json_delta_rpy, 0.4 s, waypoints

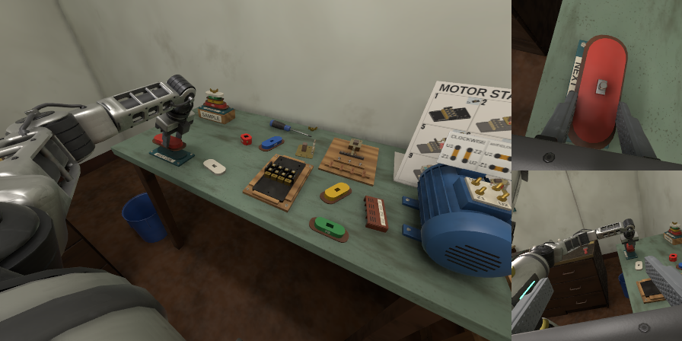R 352 -154 380, -10 99 -7, 99 10 -3, 110. L 452 611 70, -3 49 -87, 100 4 -1, 45. Base. Head 33 39. Camera 112 46 411, 65 42 -63, 54 -84 0

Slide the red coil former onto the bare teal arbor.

{"right": {"position": {"x": 0.0, "y": -0.3, "z": 0.0}}, "left": {"position": {"x": 0.1, "y": 0.0, "z": -10.7}, "grip": 0.32}, "head": {"pan": -0.1, "tilt": -0.1}}
